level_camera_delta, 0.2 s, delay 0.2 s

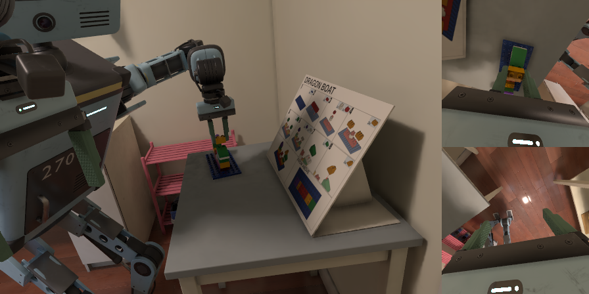R -201 141 238, 0 100 0, -32 0 -95, 110. L -47 303 795, -1 100 1, -98 0 -18, 31. Base. Camera 423, -6 39 92, 99 15 0

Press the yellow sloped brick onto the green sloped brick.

R500500500 L500502500500500500486 B500500500
